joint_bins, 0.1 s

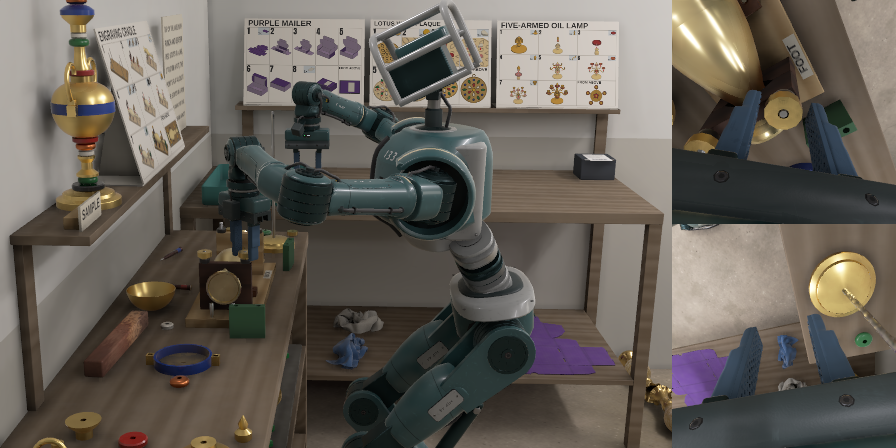R joints 102 77 -75 126 -71 110 -38, 320 -321 954, -1 -1 -100, 100 0 -1, 40. L joints 100 45 -89 111 -80 95 114, 418 170 895, 0 0 -100, -74 67 0, 40. Torso joints 256. Base. Camera 180 1933 1420, 3 -97 -25, -100 -3 1

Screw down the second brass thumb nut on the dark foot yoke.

128 128 128 128 128 128 128 93 128 128 128 128 128 128 128 0 128 128 128 128
